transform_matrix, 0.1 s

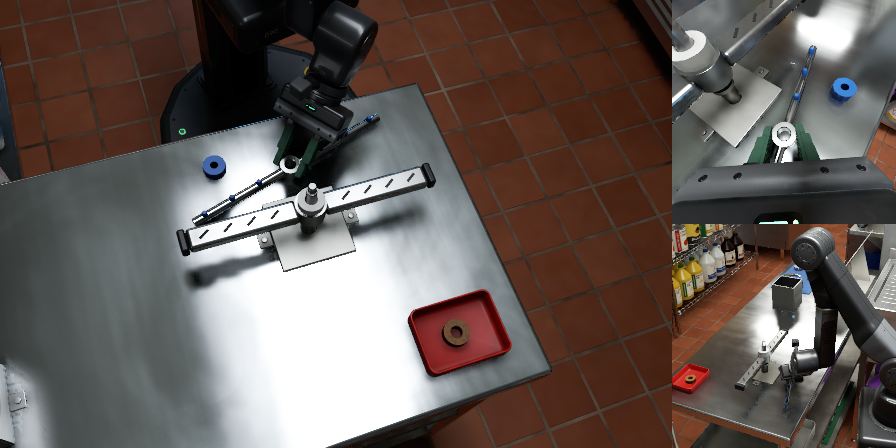R 426 -178 22, 29 -59 -76, -90 -45 0, 31. Camera 894 -469 985, -32 28 -90, 52 85 8
matrix: 0.338 -0.895 0.290 0.426 -0.677 -0.445 -0.586 -0.178 0.654 0.002 -0.756 0.022; gripper: 0.031

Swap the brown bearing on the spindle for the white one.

matrix: 0.338 -0.896 0.290 0.426 -0.677 -0.445 -0.587 -0.178 0.654 0.002 -0.756 0.029; gripper: 0.000
